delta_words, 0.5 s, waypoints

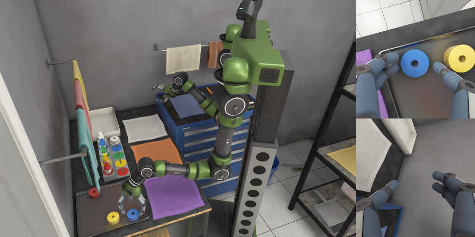R -148 873 1512, -86 37 35, -35 -93 14, 60, tips 0 -39 146, 12 38 147, -12 38 147. L -211 1065 752, 0 94 -34, -100 0 0, 62, tips 0 40 145, 12 -38 146, -12 -39 147. Base. Camera 1104, 0 58 82, 100 0 0

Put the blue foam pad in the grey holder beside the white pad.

R right 0 close 1t500500501i500500500m500500500 L down 14 away 1 tipaway 0 open 1t500500500i500500500m500500500 B500500500
